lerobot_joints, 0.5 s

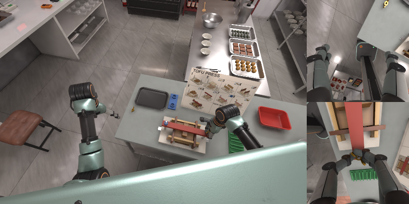R joints -19 31 109 29 -87 37, 322 -366 944, 0 0 -100, 89 -46 0, 3, tips 0 -13 145, 12 -2 142, -12 16 147. L joints 9 -10 106 -11 -115 87, 448 194 1056, 0 0 -100, 0 -100 0, 126, tips 0 75 145, 12 -74 147, -12 -74 147. Torso joints 942. Base. Camera 120 -12 1689, 52 -9 -85, -17 -99 0
{"right_j1.pos": -19.1, "right_j2.pos": 31.1, "right_j3.pos": 108.5, "right_j4.pos": 29.3, "right_j5.pos": -86.7, "right_j6.pos": 37.1, "right_grip.pos": 3, "right_thumb_x.pos": 0.0, "right_thumb_y.pos": -13.3, "right_thumb_z.pos": 144.7, "right_index_x.pos": 11.5, "right_index_y.pos": -2.0, "right_index_z.pos": 142.0, "right_middle_x.pos": -11.5, "right_middle_y.pos": 16.2, "right_middle_z.pos": 146.9, "left_j1.pos": 8.9, "left_j2.pos": -9.6, "left_j3.pos": 106.4, "left_j4.pos": -10.5, "left_j5.pos": -115.1, "left_j6.pos": 87.0, "left_grip.pos": 100, "left_thumb_x.pos": 0.0, "left_thumb_y.pos": 75.1, "left_thumb_z.pos": 145.4, "left_index_x.pos": 11.5, "left_index_y.pos": -74.1, "left_index_z.pos": 146.5, "left_middle_x.pos": -11.5, "left_middle_y.pos": -74.1, "left_middle_z.pos": 146.5, "t1.pos": 941.8, "forward.pos": 0.0, "left.pos": 0.0, "turn_left.pos": 0.0}

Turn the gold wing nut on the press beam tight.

{"right_j1.pos": -19.1, "right_j2.pos": 31.4, "right_j3.pos": 108.6, "right_j4.pos": 29.5, "right_j5.pos": -86.7, "right_j6.pos": 38.8, "right_grip.pos": 8, "right_thumb_x.pos": 0.0, "right_thumb_y.pos": -17.1, "right_thumb_z.pos": 144.7, "right_index_x.pos": 11.5, "right_index_y.pos": 2.0, "right_index_z.pos": 142.3, "right_middle_x.pos": -11.5, "right_middle_y.pos": 20.7, "right_middle_z.pos": 146.9, "left_j1.pos": 8.9, "left_j2.pos": -9.6, "left_j3.pos": 106.5, "left_j4.pos": -10.5, "left_j5.pos": -115.1, "left_j6.pos": 87.0, "left_grip.pos": 100, "left_thumb_x.pos": 0.0, "left_thumb_y.pos": 75.2, "left_thumb_z.pos": 145.4, "left_index_x.pos": 11.5, "left_index_y.pos": -74.1, "left_index_z.pos": 146.5, "left_middle_x.pos": -11.5, "left_middle_y.pos": -74.1, "left_middle_z.pos": 146.5, "t1.pos": 941.8, "forward.pos": 0.0, "left.pos": 0.1, "turn_left.pos": 0.0}
